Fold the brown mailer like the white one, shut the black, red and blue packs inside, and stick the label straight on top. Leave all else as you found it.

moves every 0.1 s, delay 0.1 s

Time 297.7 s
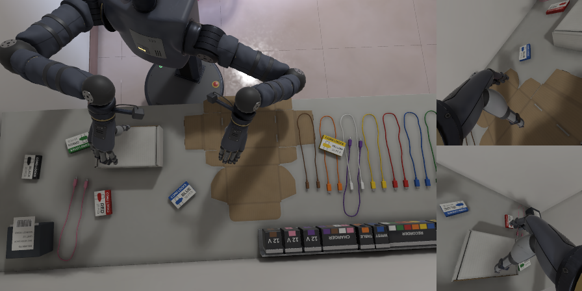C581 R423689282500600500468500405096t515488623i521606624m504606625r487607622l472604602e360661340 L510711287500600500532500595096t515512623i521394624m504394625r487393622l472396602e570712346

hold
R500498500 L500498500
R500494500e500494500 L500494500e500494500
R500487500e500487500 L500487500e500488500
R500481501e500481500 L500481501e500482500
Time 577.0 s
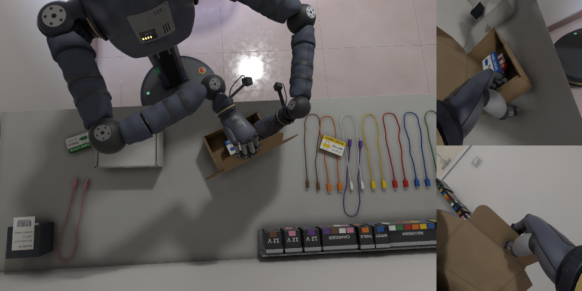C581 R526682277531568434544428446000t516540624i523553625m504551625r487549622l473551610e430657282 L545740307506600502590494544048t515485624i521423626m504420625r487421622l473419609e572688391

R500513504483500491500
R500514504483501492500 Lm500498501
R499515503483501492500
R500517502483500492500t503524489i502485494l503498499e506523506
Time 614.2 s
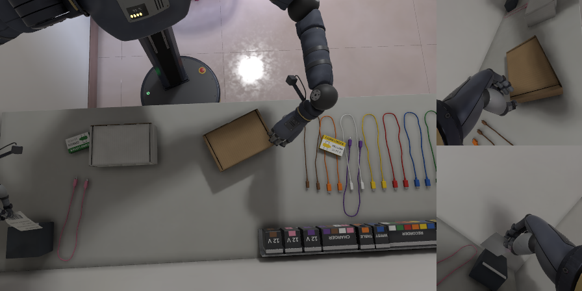C581 R345694234514574435522433429000t515543624i521554625m504553625r488547621l472551609e320660357 L554712299500600500574500567021t515471624i521435626m504435625r488435622l472432609e567670390

R543497531507490501500
R544497531507490501500
R545496531506490501500
R545497530505491501500
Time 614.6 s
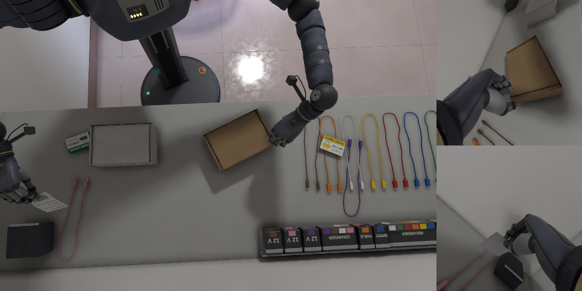C581 R364693248521580444534441427000t515543624i521554625m504553625r488547621l472551609e316646361 L554712298500600500574500567021t515471624i521435626m504435625r488435622l472432609e567670390

R546498528504492500500
R547499526504493500500e496480491
R548500525503493500500e497483486
R550500523501494500500
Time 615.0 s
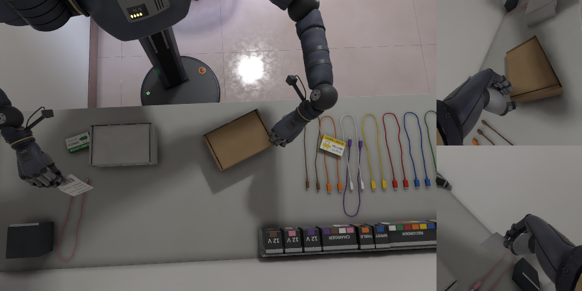C581 R382693258525583450540444428000t515543624i521554625m504553625r488547621l472551609e314638358 L554712298500600500574500567021t515471624i521435626m504435625r488435622l472432609e567671390

R550501521500496499500
R550502520499497499500e501500471
R551503519499497499500e505492452
R552503517498498499500e512481429
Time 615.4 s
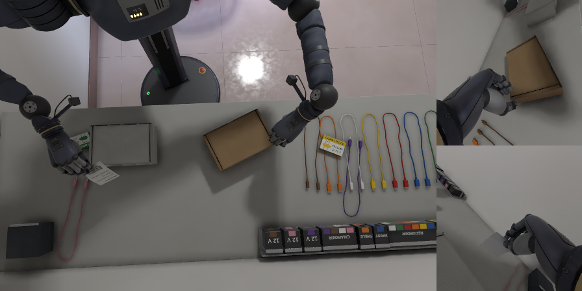C581 R406693268529582450543442431000t515543624i521554625m504553625r488547621l472551609e315637344 L554712299500600500574500567021t515471624i521435626m504435625r488435622l472432609e567671390

R552504515496499499500e526478410
R552504513495500498500e543485405
R551504513495500498500e553500413
R553505514496500497500e558519429
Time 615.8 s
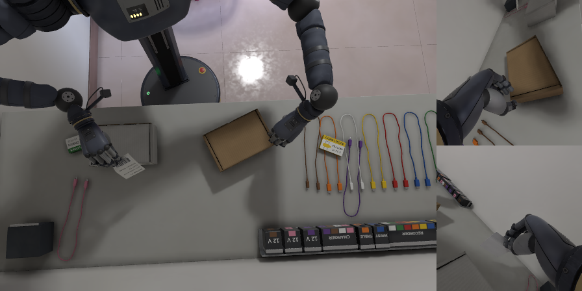C581 R426695273532578446542437434000t515543624i521554625m504553625r488547621l472551609e331631306 L554712298500600500574500567021t515471624i521435626m504435625r488435622l472432609e567670390

R554504514495501497500e559536446
R554505515495501498500e557546462
R553505515495501498500e559545471
R553505514495501498500t501510496m500493496e563540477
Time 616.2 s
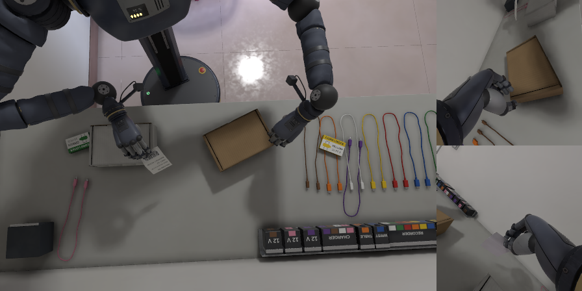C581 R448697279534573440539431438000t515543624i521554625m504553625r488547621l472551609e356648288 L554712298500600500574500567021t515471624i521435626m504435625r488435622l472432609e567670390

R554504514495501498500e565534482
R554504514495500498500e564530490
R553505514494500497500e562527496
R553504514494500497500e560525502
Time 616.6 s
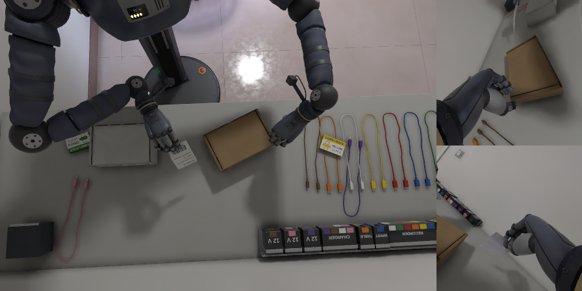C581 R471698284535567435536426443000t515542624i521554625m504552625r488547621l472551609e383662283 L554712298500600500574500567021t515471624i521435626m504435625r488435622l472432609e567670390

R553504514495501498500e557524508
R553505514495501498500e549528516
R553505515495500497500e546527520
R553504515495500497500e543525523
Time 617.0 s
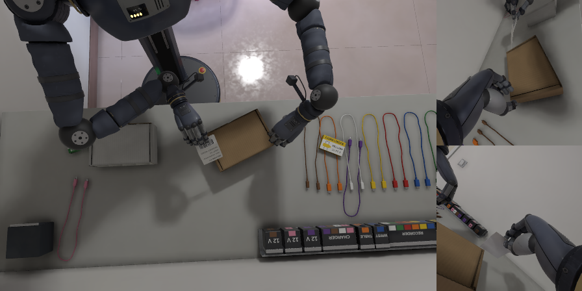C581 R494700290537560429532420449000t515542624i521554625m504552625r488547621l472551609e405673289 L554712298500600500574500567021t515471624i521435626m504435625r488435622l472432609e567670390

R553504514495500497500e539528529
R553505514495500498500e537527533
R550505513495500498500e538516530
R533502509
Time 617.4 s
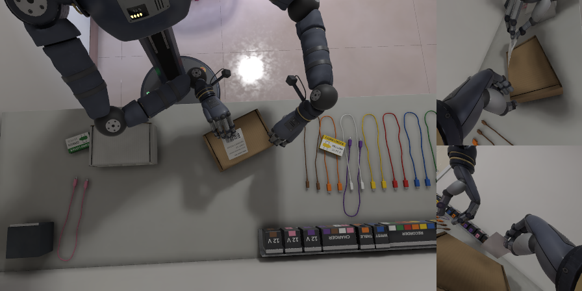C581 R519702296538553424529416455000t515542624i521554625m504552625r488547621l472551609e423683302 L554712298500600500574500567021t515471624i521435626m504435625r488435622l472432609e567671390

hold
hold
R498500498
R499501499 L498500499
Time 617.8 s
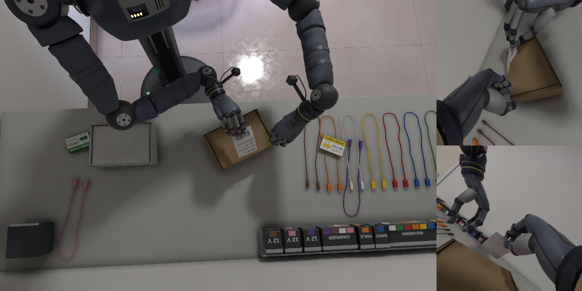C581 R520702297538553425529415455000t515542624i521554625m504552625r488547621l472551609e425683304 L554712298500600500574500567021t515471624i521435626m504435625r488435622l472432609e567670390

R498508501499497501500 L488502493
R495517502499494501500 L475504486
R493520504500495501500 L465505482
R493519506 L464505480
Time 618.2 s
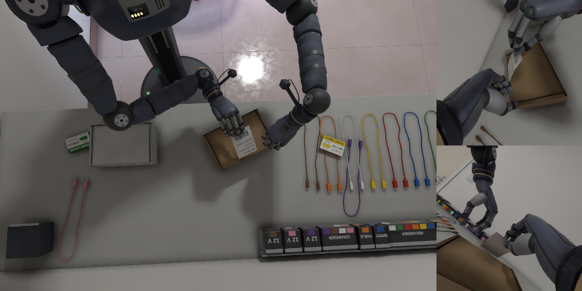C581 R518708298542553426532415457000t515542624i521554625m504552625r488547621l472551609e422684304 L545714294500600500574500567021t515471624i521435626m504435625r488435622l472432609e565673386

R494519509500499500500 L465506481
R495520511e500507507 L468506483
R496520509 L479504490
R497519507 L491502495t500502500i500498500m500498500r500498500l500498500
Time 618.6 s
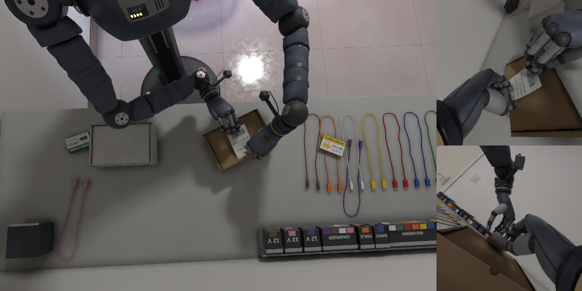C581 R516716301543553427533415458000t515542624i521554625m504552625r488547621l472551609e421688307 L532716287500600500574500567021t515471624i521435626m504435625r488435622l472432609e560676378

R498512504 L489508495
R499505503 L481517493t500502500m500498500
Rt500510497i499492497m501493496 L484520495
L493517498
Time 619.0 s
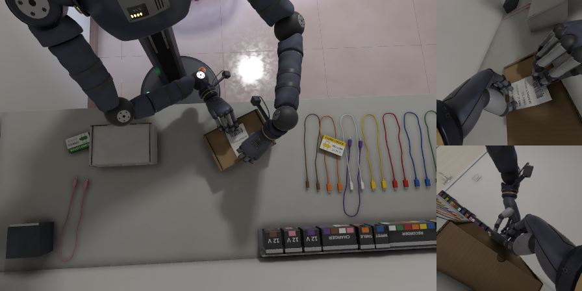C581 R516720303543553427533415458000t515542624i521554625m504552624r488547621l472551609e421689309 L526722284500600500574500567025t515473624i521433626m504433625r488433622l472431609e557678376

L498510500
L500506501
L500506501
Li500499500
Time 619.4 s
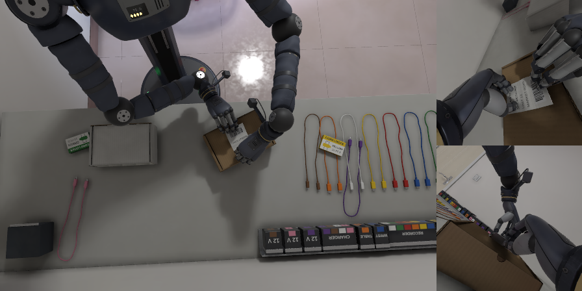C581 R516720303543553427533415458000t515542624i521553625m505552624r488547621l472551609e421689309 L526723284500600499574500567026t515474624i521434625m504433625r488433622l472431609e556679376

Rt500509497i499494497m500495497 Li500498500
Rt500503499i500498499m500498499 Lt500499500m500499501
Rt500499500i500501500m500501500r500501500l500501500 Li501498500
Rt500498500i500502500m500502500r500502500l500502500 Lt500499500m500499501
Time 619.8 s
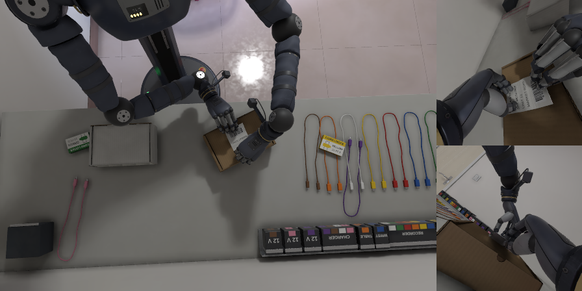C581 R516719303543553427533415458000t515541624i521554625m504553625r488547621l472551609e421689309 L526723284500600499574500567026t515474624i521433625m504433625r488433622l472431609e556679376

Rt500497500i500503500m500503500r500504500l500504500 Lm500498501
Rt500496500i500504500m500504500r500505500l500505500 Lt500498500
Rt500486500i500511501m500511501r500514501l500512500 Li499501500
Rt500484499m500511500r500511500l500515500
